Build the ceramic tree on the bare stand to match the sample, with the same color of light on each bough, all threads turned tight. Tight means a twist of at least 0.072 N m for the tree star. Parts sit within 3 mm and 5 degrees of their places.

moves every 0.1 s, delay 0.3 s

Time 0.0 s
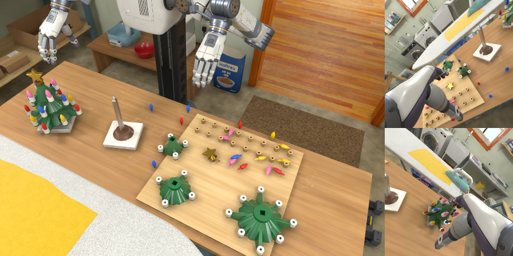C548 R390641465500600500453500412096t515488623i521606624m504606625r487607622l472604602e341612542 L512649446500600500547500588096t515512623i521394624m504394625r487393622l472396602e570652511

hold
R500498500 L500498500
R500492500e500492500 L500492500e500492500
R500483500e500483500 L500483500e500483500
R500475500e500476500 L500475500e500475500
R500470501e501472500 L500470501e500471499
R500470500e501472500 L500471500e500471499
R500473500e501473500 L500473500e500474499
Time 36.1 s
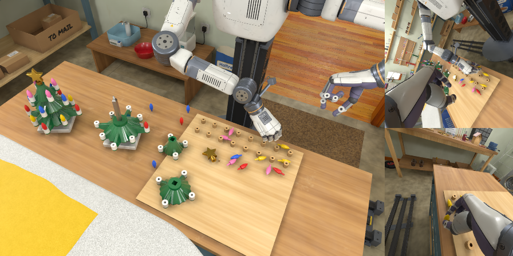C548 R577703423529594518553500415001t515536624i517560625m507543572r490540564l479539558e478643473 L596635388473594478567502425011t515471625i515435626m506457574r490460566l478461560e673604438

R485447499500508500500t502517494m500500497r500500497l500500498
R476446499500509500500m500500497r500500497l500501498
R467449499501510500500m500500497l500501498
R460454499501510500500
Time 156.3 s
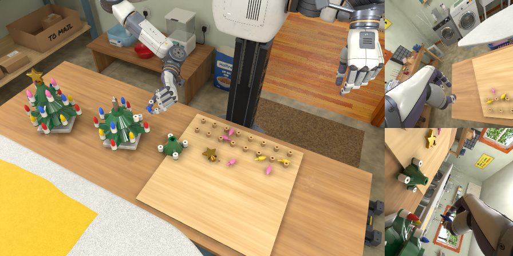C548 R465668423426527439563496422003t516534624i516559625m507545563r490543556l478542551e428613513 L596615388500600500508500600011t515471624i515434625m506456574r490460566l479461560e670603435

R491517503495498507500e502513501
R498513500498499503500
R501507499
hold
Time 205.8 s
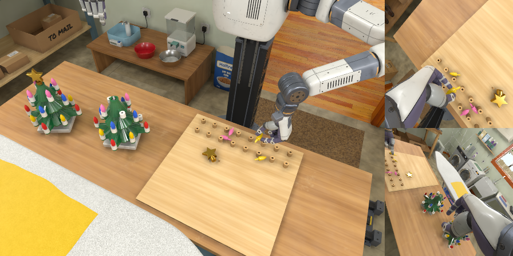C548 R427616476500600500512500401011t515529624i515566625m507544575r490540566l479539560e426606571 L559685405443575533437434541004t516467624i516442624m507455563r489458557l478458551e648605418

L471492509517493513500
L471493510517493512500t501492498e489508495
L470493509516493512500
L470493510516493512500t501490498i502510497
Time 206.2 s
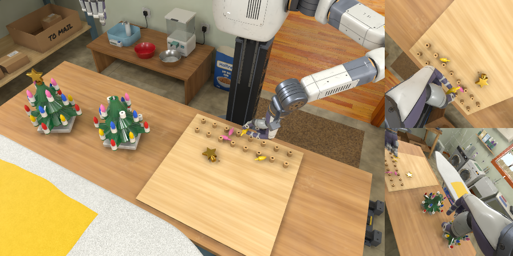C548 R427616476500600500512500401011t515529624i515566625m507544575r490540566l479539560e426606571 L547681409429556544447417520003t516466624i516442624m507455563r490457556l478458551e645608416

L470493510516492512500t501491497i502509497
L471494510516491511500t501490497
L470495511516491511500t501493498i501507498
L470495511516490511500i500508497
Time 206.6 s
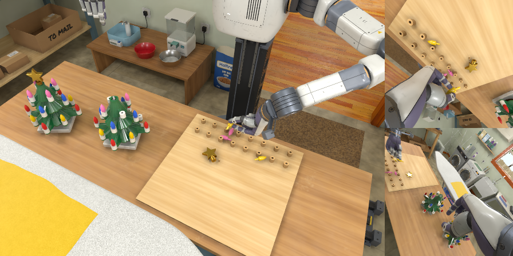C548 R427616476500600500512500401011t515529624i515566625m507544575r490540566l479539560e426608570 L535677413418534546460408496003t515466624i516442625m507455563r490457556l478458551e641612414

L470496511517490511500
L471495511516489510500t501494499i501507498
L470495512516489509500t500492498i501508498
L470495512516489509500t500494498i501506498m500500499
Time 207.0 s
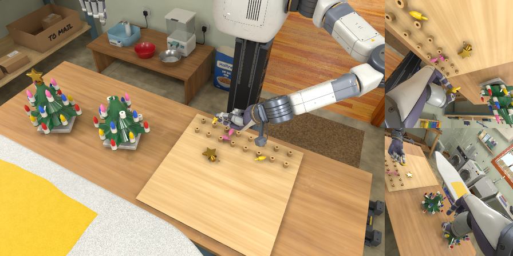C548 R427615476500600500512500401011t515529624i515566625m507544575r490540566l479539560e426608570 L523674417409512540476407472003t516467624i516442625m507455563r490457556l478458551e637619413

L470496512516489509500t500493498i501507498
L470497511516488509500t501496499i501504499m500500501
L470497512516487508500t501497499r500501501l500501501
L470497512516487507500t501496499m500501502
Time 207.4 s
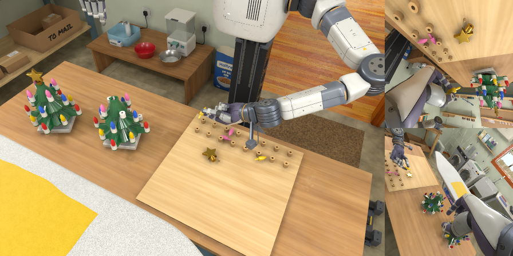C548 R427615476500600500512500401011t515529624i515566625m507544575r490540566l479539560e426608570 L511671421404493527492414450003t515467624i516442625m507455563r490457556l478458551e633627414

L470497513515487507500t500494499i500506498r500501501
L470498513515487507500i500507498m500500501
L471498512515486506500t500495499i500506498
L471498512516486505500
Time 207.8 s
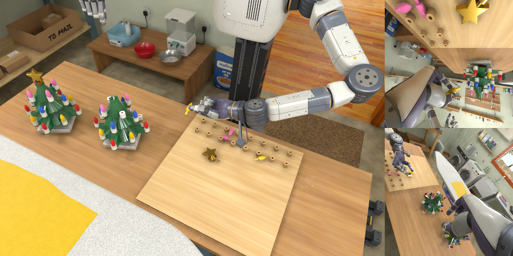C548 R427615476500600500512500401011t515529624i515566625m507544575r490540566l479539560e426608570 L500670425402479507511426433004t516467624i516442625m507456564r490458557l478459552e628637416

L470498513516486505500i501504499m500500501r500500501l501500501
L470499513516486505500t501496499m500500502
L470499513516486504500t500497499i500503499r500500502l501501502
L471499512516486503500t500498499i500502499m500500503r500501502
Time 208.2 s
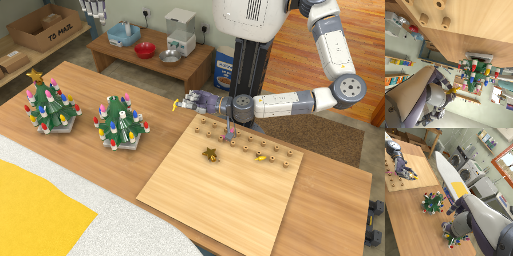C548 R427615476500600500512500401011t515529624i515566625m507544575r490540566l479539560e426608570 L488669428405473485529443423003t515467624i516442625m507456565r490458557l478459552e622648419

L471500511515485502500t500499499m500501503r500501503l500501502
L472501511515485502500m500501503l500500502
L472501512516485501500t501494499i501506498
L472502512516485501500t501489498i502511497m500500499r500500499l501500500
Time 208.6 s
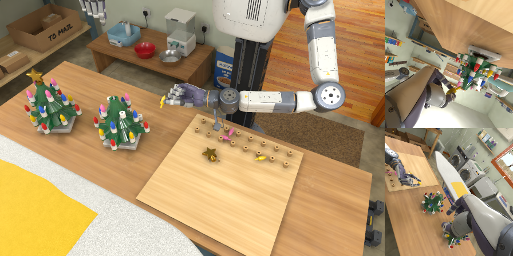C548 R427616476500600500512500401011t515529624i515566625m507544575r490540566l479539560e426608570 L477668432411474462546462420004t515467624i516441625m507456568r490459560l479460554e613660426

L472503512516485500500t502483495i503516494m500500497r500499497l501499498e467526535
L474505510516486499500e467524538
L475506510516486498500t501487496i501512496m500500497r500499497l500499498e467520539
L476509509516486498500t501493498i501507498m500500497r500499497l500500498e467518540
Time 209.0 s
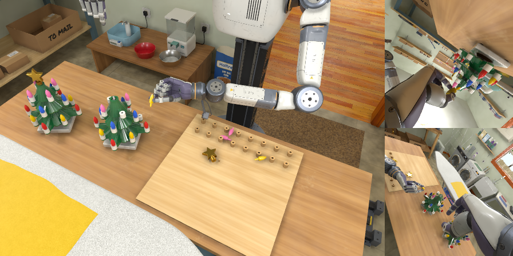C548 R427615476500600500512500401011t515529624i515566625m507544575r490540566l479539560e426608570 L466669436422483440562479425002t515467624i516443625m507457569r490459561l479460555e602670436

L478511509516485497500t501494498i501506498m500499498l500499498
L481514507516486497500t501496499i501504499r500500499l500500499e470510536
L484515506515486496500t500497499m500500501r500501502l500500501e473503526
L489517504515487496500i500503499m500500503r500501503l501501503e477499516
